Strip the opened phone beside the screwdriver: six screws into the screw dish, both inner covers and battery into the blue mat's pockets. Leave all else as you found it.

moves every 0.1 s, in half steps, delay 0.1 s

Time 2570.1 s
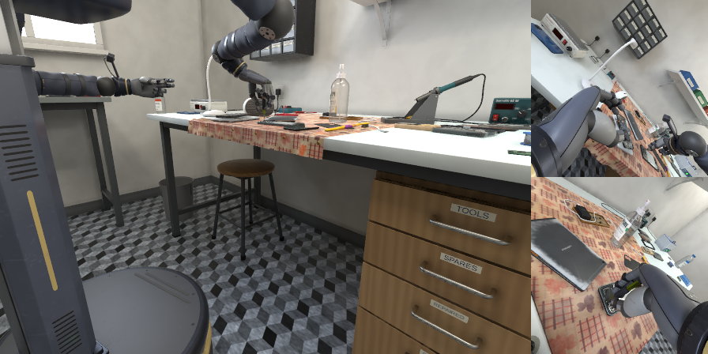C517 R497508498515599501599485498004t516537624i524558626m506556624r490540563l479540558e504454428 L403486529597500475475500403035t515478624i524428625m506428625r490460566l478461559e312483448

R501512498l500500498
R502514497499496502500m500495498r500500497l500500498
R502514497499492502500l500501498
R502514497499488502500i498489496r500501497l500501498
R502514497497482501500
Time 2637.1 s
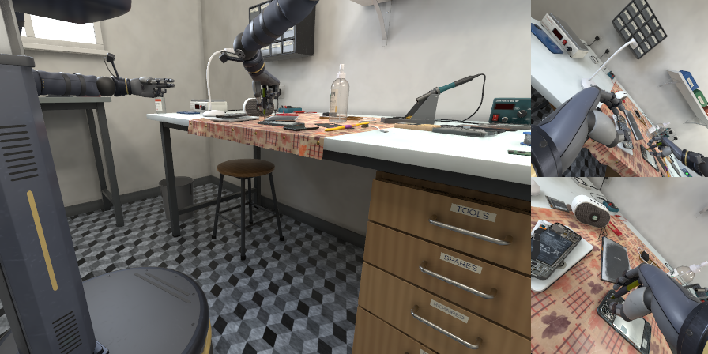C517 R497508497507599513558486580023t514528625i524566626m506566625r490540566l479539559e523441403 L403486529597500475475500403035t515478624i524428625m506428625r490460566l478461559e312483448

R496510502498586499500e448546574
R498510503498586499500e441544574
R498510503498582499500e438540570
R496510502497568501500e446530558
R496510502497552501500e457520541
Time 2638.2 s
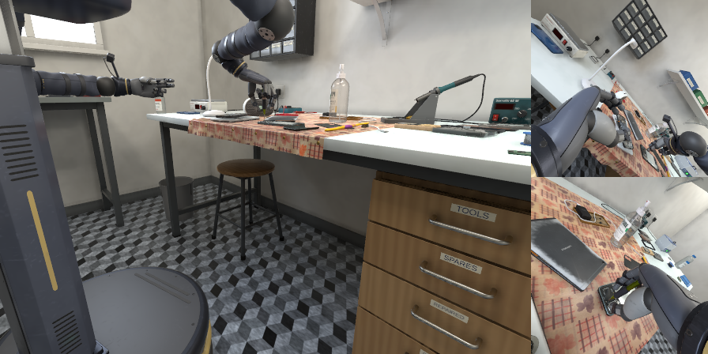C517 R497508497515599501599485498023t514528625i524566626m506566625r490540566l479539559e504455428 L403486529597500475475500403035t515478624i524428625m506428625r490460566l478461559e312483448

hold
Rt501505500i500495500m500496500
Rt501506500i500494500m500495500
Rt500506500i500494500m500495500
Rt500506500i500494500m500495500
Rt500505500m500495500
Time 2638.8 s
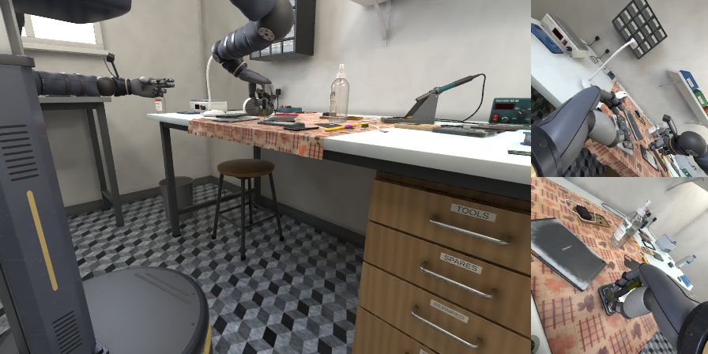C517 R497508498515599501599485498013t515533625i524560626m506561625r490540566l479539559e504455428 L403486529597500475475500403035t515478624i524428625m506428625r490460566l478461559e312483448

Rt500502499i499498499m500499499
R501510498t501507497i499496498m500498498r500500499l500500499
R501514498t501513495i498493497m499496497r500500497l500500497
R501516498t502516494i498491497m499494497l501500497
R500516496499496502500r500500497
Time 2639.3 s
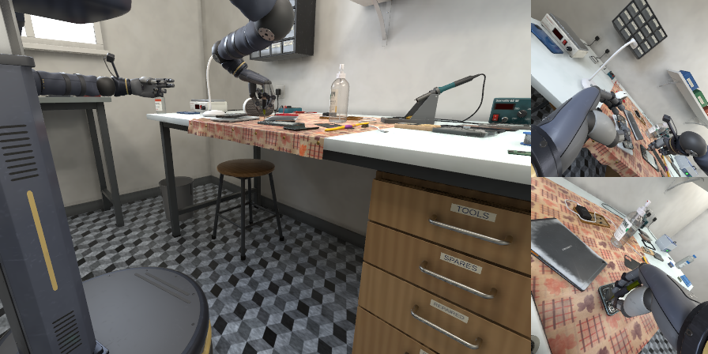C517 R497508498515599501599485498005t515538624i524558625m506557624r490540564l478539557e504455428 L403486529597500475475500403035t515478624i524428625m506428625r490460566l478461559e312483448

R502516497499490502500t502516494i498490496m500495498r500500497l501501498
R502516497499486502500l500500498
R502516497497482501500m500496499r500500497l500500498
R503516495497478501500r500500497l500500498
R502516494499476502500
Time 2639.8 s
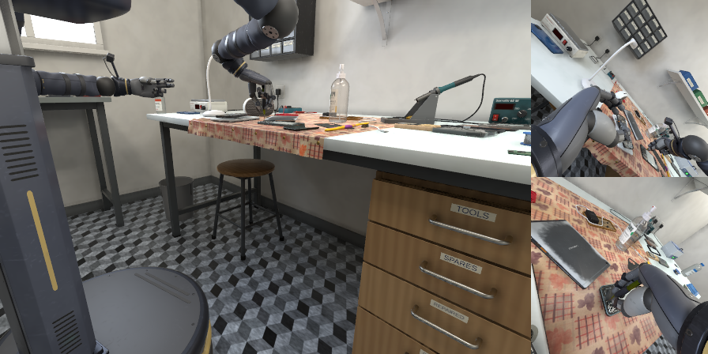C517 R497508497515599503598485510003t515538624i524557625m506556624r490540560l479540554e506455425 L403486529597500475475500403035t515478624i524428625m506428625r490460566l478461559e312483448

R502516494499472502500r500501498l500501498
R503516495497468501500
R503516495497466501500e525486473
R503516495497464501500t501515494r499501499l500501499e527482470
R503516495497462501500
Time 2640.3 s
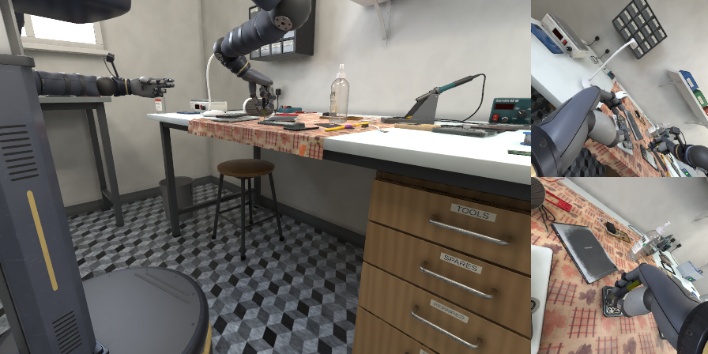C517 R497508497513599508591485538003t515538624i524557625m506555624r491541557l478541552e512452419 L403486529597500475475500403035t515478624i524428625m506428625r490460566l478461559e312483448

R503516495497462501500
R503516495497464501500r500501499
R503516495497464501500
R503516495499464502500
R503516495499464502500
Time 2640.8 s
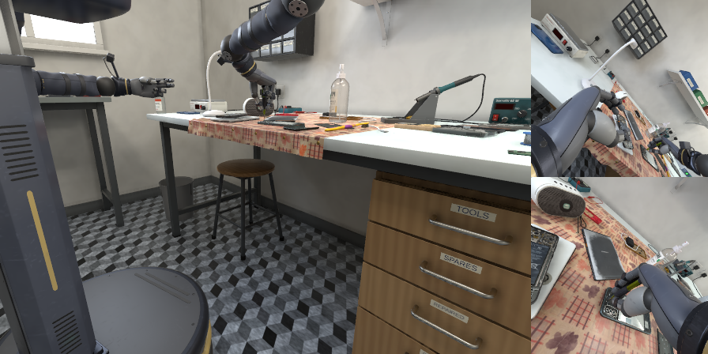C517 R497508497511599511573484567003t515539623i524558625m506556624r490542556l478542551e518447410 L403486529597500475475500403035t515478624i524428625m506428625r490460566l478461559e312483448

R505516496497462501500e520478472
R505516496497462501500
R505516496497464501500
R505516496497464501500
R505516496497464501500
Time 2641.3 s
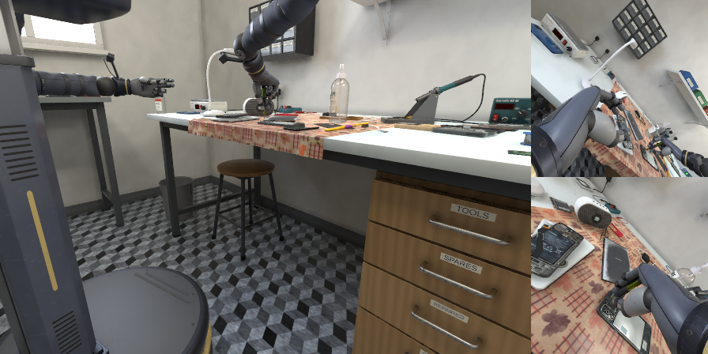C517 R497508497506599514546484588003t515539623i524557625m506556624r490542556l478542551e524441402 L403486529597500475475500403035t515478624i524428625m506428625r490460566l478461559e312483448

R507516497497464501500
R506516499497464501500
R504516498497466501500
R505516496497470501500e507478497
R507516497499474502500e506476502
